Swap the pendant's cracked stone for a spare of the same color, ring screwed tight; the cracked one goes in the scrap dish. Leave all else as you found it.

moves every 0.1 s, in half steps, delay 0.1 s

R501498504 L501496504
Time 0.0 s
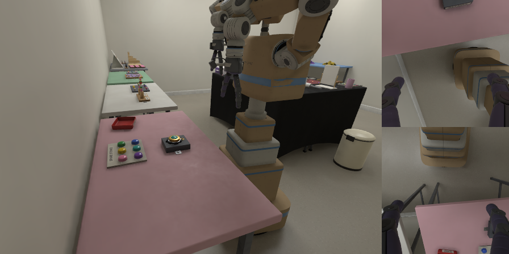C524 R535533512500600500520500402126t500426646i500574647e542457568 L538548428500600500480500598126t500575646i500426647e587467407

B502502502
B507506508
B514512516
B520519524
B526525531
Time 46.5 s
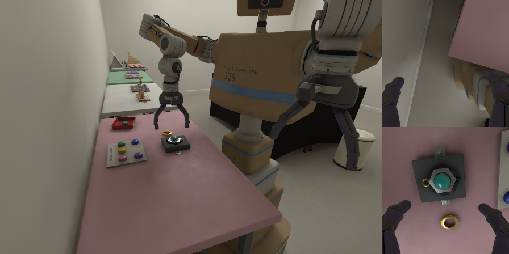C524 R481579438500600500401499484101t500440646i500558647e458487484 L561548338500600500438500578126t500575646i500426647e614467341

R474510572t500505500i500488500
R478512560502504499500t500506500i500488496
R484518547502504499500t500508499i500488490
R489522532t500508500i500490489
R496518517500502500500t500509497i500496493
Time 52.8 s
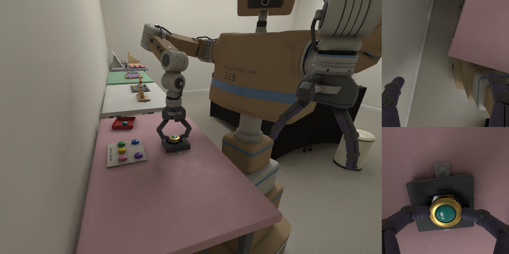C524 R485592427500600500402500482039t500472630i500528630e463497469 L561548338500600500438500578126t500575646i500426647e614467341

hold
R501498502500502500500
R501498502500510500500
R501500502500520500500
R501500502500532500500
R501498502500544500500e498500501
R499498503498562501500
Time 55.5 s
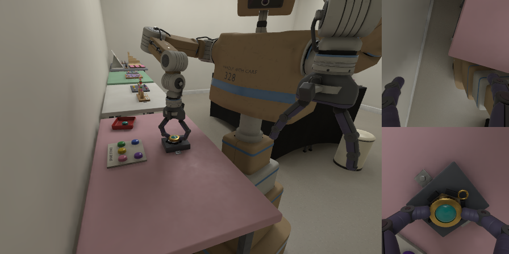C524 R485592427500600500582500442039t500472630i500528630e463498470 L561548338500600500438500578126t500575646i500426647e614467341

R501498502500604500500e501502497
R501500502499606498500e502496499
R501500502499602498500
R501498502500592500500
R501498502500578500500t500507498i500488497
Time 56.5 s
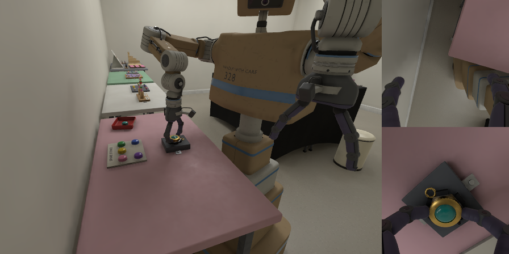C524 R485592427500600500463500407044t500469630i500530630e463498470 L561548338500600500438500578126t500575646i500426647e614467341

R501496504498446501500
R501496504500428500500t500499501e507486495
R501496502500414500500
R501496502500406500500
R501498504500400500500t500499500i500501501
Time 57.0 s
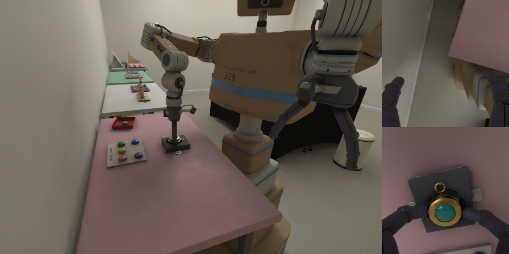C524 R485591427500600500526500404048t500467631i500532631e464495469 L561548338500600500438500578126t500575646i500426647e614467341

R501498502500400500500
R499496503500398500500
R501496504500400500500
R501498504500398500500
R501498502500398500500e510482494
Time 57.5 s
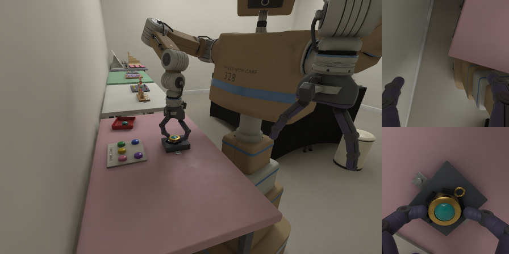C524 R485591427500600500594500465050t500466631i500533632e466491468 L561548338500600500438500578126t500575646i500426647e614467341

R499496503500398500500
R500496504500398500500
R500498504498400501500
R499496503498396501500e514480492
R501496502500398500500
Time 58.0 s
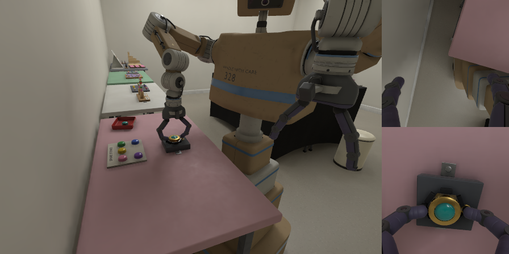C524 R485591427500600500582500557050t500466631i500533632e469486467 L561548338500600500438500578126t500575646i500426647e614467341

R501496502500398500500
R501498502500398500500e500502500
R499498503500398500500
R499498503500398500500e500500500
R501496502498410501500e494506502
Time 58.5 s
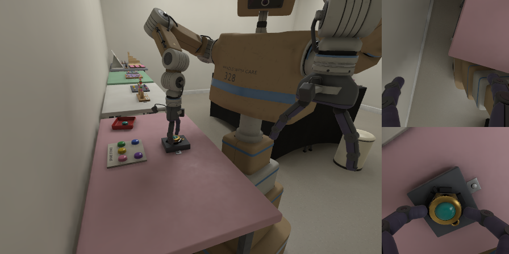C524 R485591427500600501499499600050t500466631i500533632e470484466 L560548338500600500438500578126t500575646i500426647e614467341

R501500504498424501500t500505499i500495499
R500500504500442500500
R499500503500460500500
R501500502500476500500t500497501i500499499
R501498502500488500500t500501500i500493497
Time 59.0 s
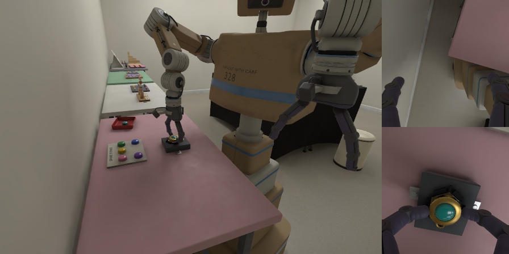C524 R485591427500600500445500583044t500469631i500530631e470484466 L561548338500600500438500578126t500575646i500426647e614467341

R501498502500494500500t500506498i500487495
R501498502t500510497i500483493
hold
Rt500511495i500482493
R501496502500504500500t500513494i500479492
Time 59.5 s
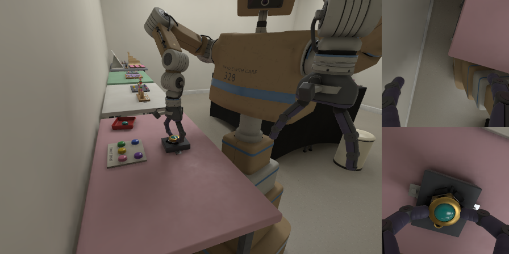C524 R485591427500600500442500581041t500470631i500528630e470484466 L561548338500600500438500578126t500575646i500426647e614467341

R501496502500520500500t500519491i500471485
R501498502500542500500t500518492i500472486
R501498502498564501500t500514494i500477490
R501498502498578501500t500513494i500478491
R501498502500592500500t500515493i500476489
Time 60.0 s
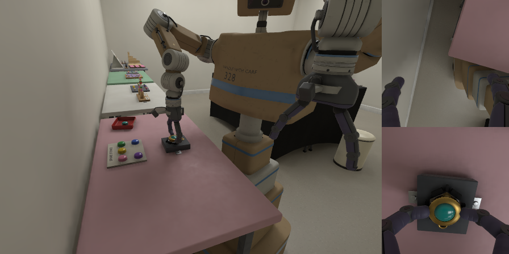C524 R485591427500600500475500597040t500470631i500527630e468487467 L561548338500600500438500578126t500575646i500426647e614467341

R501498502500600500500t500517492i500473487
R501498502500604500500t500519490i500471484e491516504
R501498502499606498500t500520490i500469483
R501498502500606500500
R501498502500606500500
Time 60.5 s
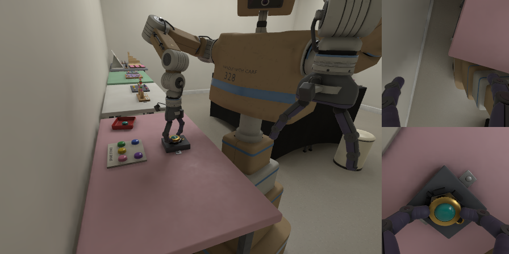C524 R485591427500600500564500577040t500471631i500527630e465492468 L561548338500600500438500578126t500575646i500426647e614467341

R501498502498606501500e494514502
R501498502500604500500
R501498502500606500500
R501498502500604500500
R501498502500606500500
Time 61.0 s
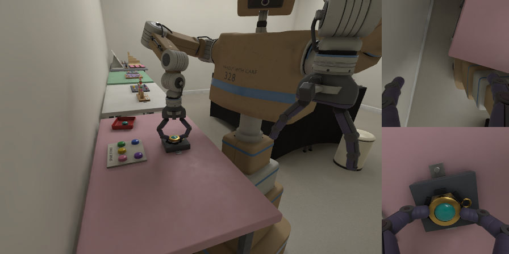C524 R485591427500600500599500488040t500470631i500527630e463496469 L561548338500600500438500578126t500575646i500426647e614467341

R501498502500604500500
R499498503500602500500e498504501
R499498503500604500500e500494500
R499498503498606501500
R499498503498604501500e500500500
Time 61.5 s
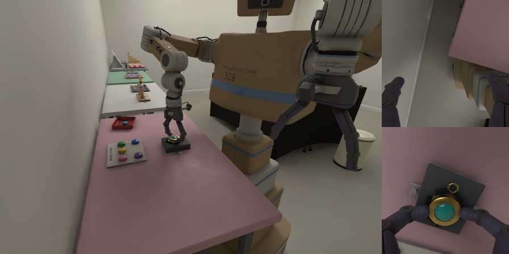C524 R485591427500600500545500411040t500470631i500527630e463499470 L561548338500600500438500578126t500575646i500426647e614467341

R499498503500592500500e503494497
R501498502500578500500t500515493i500476489
R501498502500558500500t500506498i500491497
R501496502499540498500t500499500i500501500
R501496504499514498500t500497500i500503500
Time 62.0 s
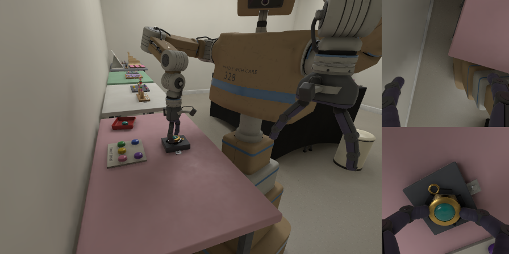C524 R485591427500600501475500403041t500470631i500527630e463499470 L560548338500600500438500578126t500575646i500426647e614467341

R501494504498488501500t500495501i500505501
R501496502498462501500i500505501
R501498502500442500500t500499500e505488496
R501498504500426500500t500501500i500501501
R501496504500414500500
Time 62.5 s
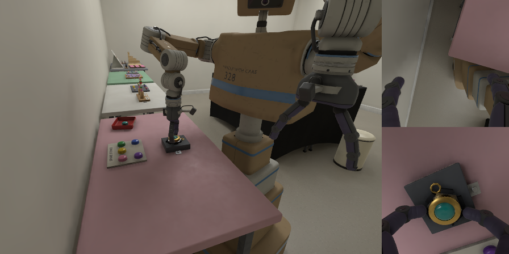C524 R485591427500600500503500400051t500465632i500533632e463497470 L561548338500600500438500578126t500575646i500426647e614467341

R501496504500402500500e509482495
R501498502500396500500
R501498502500396500500
R501498502500394500500
R500498504500394500500e510480494
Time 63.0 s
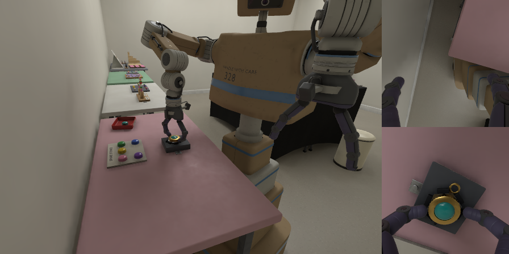C524 R485591427500600500582500443050t500466632i500533632e465493469 L561548338500600500438500578126t500575646i500426647e614467341

R501496504500394500500
R501496504498396501500
R501498502498394501500
R499498503500394500500e514480492
R500498504500394500500
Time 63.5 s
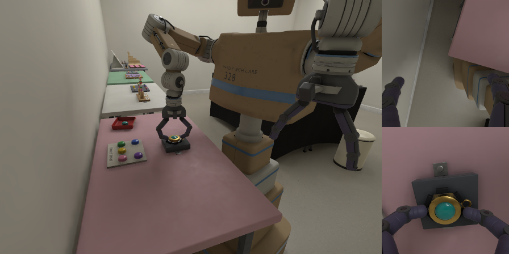C524 R485591427500600500593500538050t500466632i500533632e468487467 L561548338500600500438500578126t500575646i500426647e614467341

R501498504500396500500
R501496502500394500500
R499496503500396500500e503498497
R499498503498396501500
R499498503498396501500e501504497
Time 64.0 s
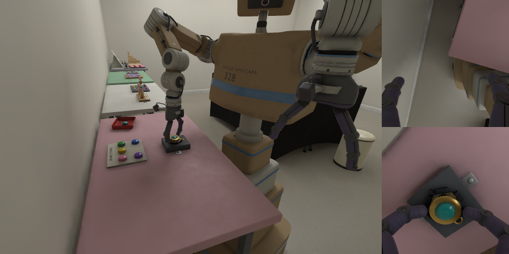C524 R485591427500600500519500598050t500466632i500533632e470484467 L561548338500600500438500578126t500575646i500426647e614467341

R501498502500398500500
R501498502500408500500e501504497
R501500502500422500500t500505498i500495498e496510500
R501502504500438500500
R500500504500456500500
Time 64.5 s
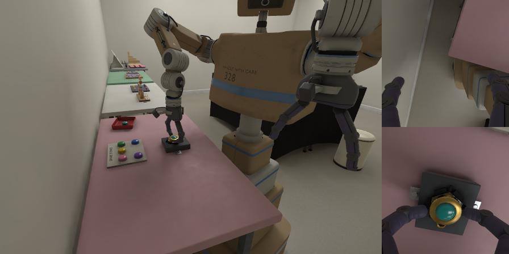C524 R485591427500600500440500580045t500469631i500531631e469485466 L561548338500600500438500578126t500575646i500426647e614467341

R500498504500474500500t500497501i500499499
R501498502498486501500t500504499i500488496
Rt500513496i500478490
R501498502t500519492i500471484
Ri500473485
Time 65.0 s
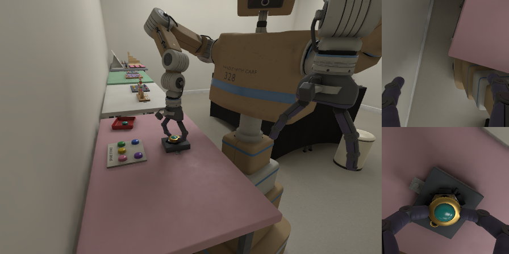C524 R485592427500600500426500568039t500471630i500526629e470485466 L560548338500600500438500578126t500575646i500426647e614467341

Rt500520490i500470484
R501498502500504500500
R501498502500520500500
R501498502500542500500
R501498502500562500500
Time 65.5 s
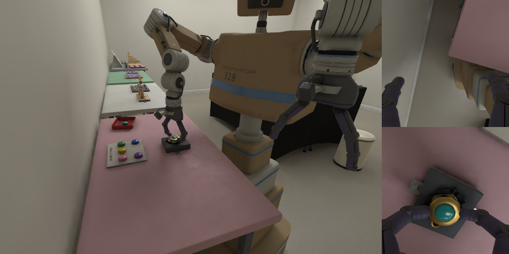C524 R485591427500600500438500578039t500471630i500527630e469485467 L561548338500600500438500578126t500575646i500426647e614467341

R501498502500578500500
R501498502499592498500
R501498502500600500500
R503498501500606500500
R501498502498604501500e493516503
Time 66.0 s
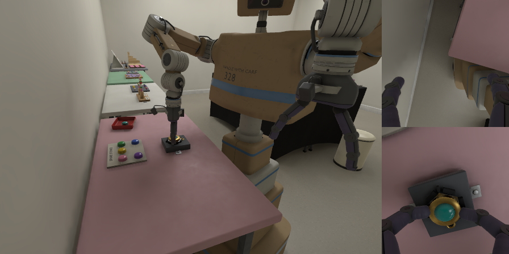C524 R485591427500600501519499598039t500471630i500527630e466490468 L561548338500600500438500578126t500575646i500426647e614467341

R501498502498606501500
R501498502500604500500
R500500500499606498500
R500500500498604501500
R501498502498606501500e496516501
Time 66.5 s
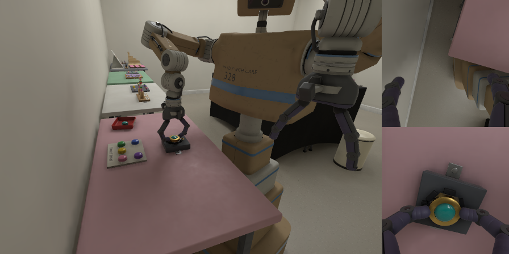C524 R485592427500600500593500538039t500471630i500527630e464496469 L561548338500600500438500578126t500575646i500426647e614467341

R500500500500602500500
R500500500500592500500
R501498502500580500500
R499498503500564500500
R499500503500552500500e498504501
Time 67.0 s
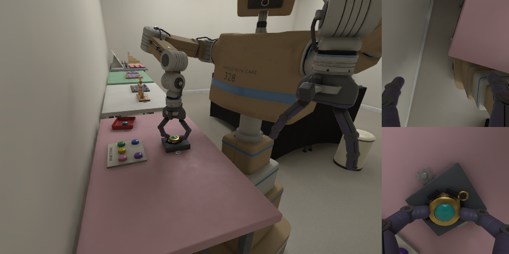C524 R485592427501600500591500459039t500471631i500526630e462499470 L560548338500600500438500578126t500575646i500426647e614468341

R499500503498542501500e502494499
R499498503500536500500e505490496
R499498503500532500500
R499498503501530502500
R499498503501532502500
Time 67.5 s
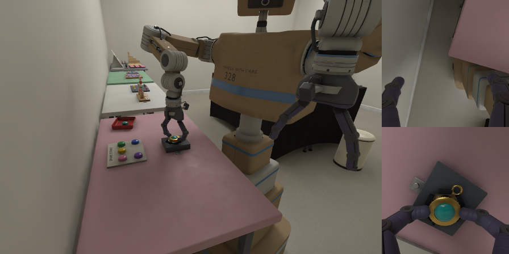C524 R485592427500600500572500431039t500471631i500526630e463498470 L561548338500600500438500578126t500575646i500426647e614467341

R499498503500534500500
R499500503500534500500
R499500503500532500500e503500497
R499498503500532500500
R499498503500532500500e507488495
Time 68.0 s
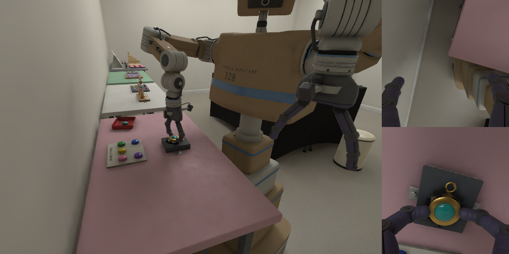C524 R485591427500600500548500412039t500471630i500526630e463499470 L561548338500600500438500578126t500575646i500426647e614467341

R499500503500524500500
R501500504500516500500
R501498502500496500500
hold
hold
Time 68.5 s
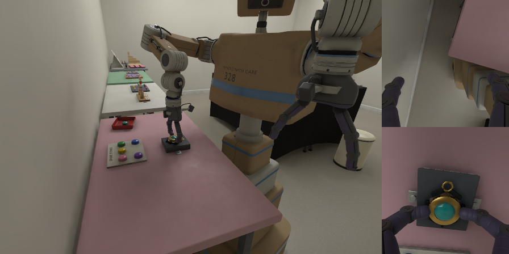C524 R485591427500600500542500409039t500471631i500526630e463497469 L560548338500600500438500578126t500575646i500426647e614467341

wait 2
Rt500513494i500479490
Rt500503499i500494499
Rt500498500i500501500
Rt500496500i500504500
Rt500495501i500506501
Rt500496502i500506502
Rt500499501
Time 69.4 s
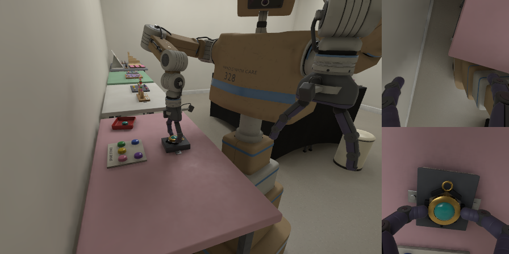C524 R485592427500600500542500409048t500466631i500531631e463497469 L560548338500600500438500578126t500575646i500426647e614467341

Rt500501500i500502501
R501494504
R501482504
R499466503t500498504i500508511
R501444502t500493512i500510514
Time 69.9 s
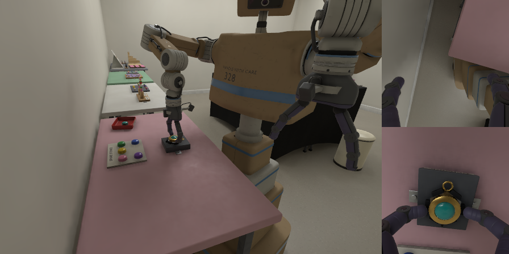C524 R485589427500600500542500409051t500466632i500534633e463495470 L561548338500600500438500578126t500575646i500426647e614467341

R501424504t500490513e511438513
R501414502i500503505e518426514
R501414502e517438517
R501428504e515452516
R500442504e517458511
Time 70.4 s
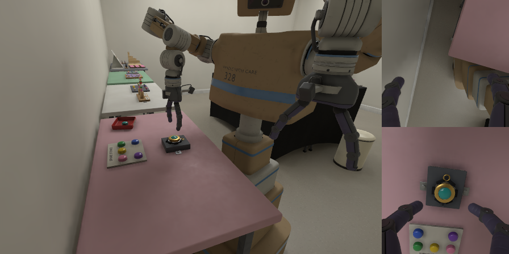C524 R485569427500600500542500409071t500456646i500544646e467479475 L561548338500600500438500578126t500575646i500426647e614468341

R501460502e516468507
R501476502e511480502
hold
hold
hold
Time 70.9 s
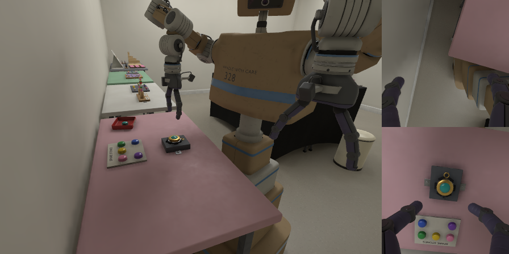C524 R485561427500600500542500409072t500456646i500544646e469473476 L561548338500600500438500578126t500575646i500426647e614467341

hold
hold
hold
hold
R500498504
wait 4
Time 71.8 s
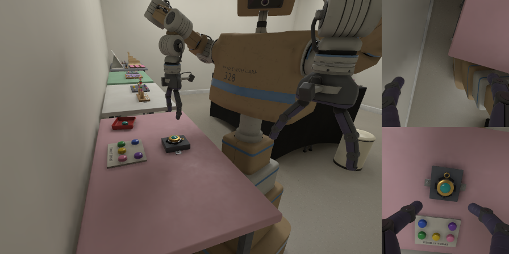C524 R485562427500600500542500409071t500456646i500544646e469473476 L561548338500600500438500578126t500575646i500426647e614467341

hold
hold
hold
hold
hold
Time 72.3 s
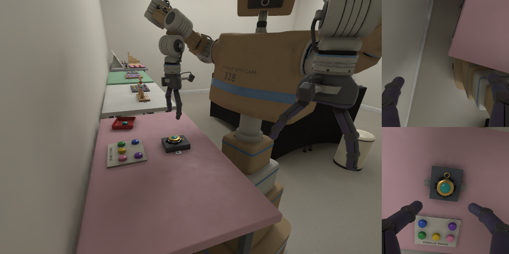C524 R485562427500600500542500409071t500456646i500544646e469473476 L561548338500600500438500578126t500575646i500426647e614467341

hold
R501498504
done
